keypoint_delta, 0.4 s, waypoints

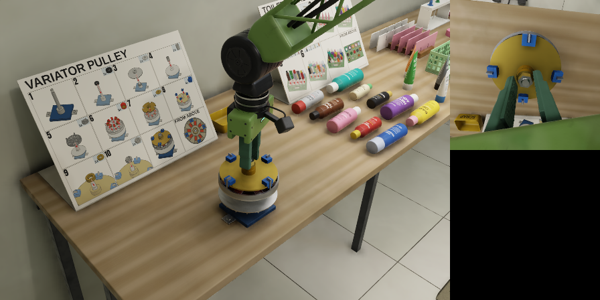R 50 570 760, 0 100 0, -47 0 -88, 27. Base. Camera 1495, 0 58 82, 100 0 0

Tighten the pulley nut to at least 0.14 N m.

R500500500469500505531500495 B500500500
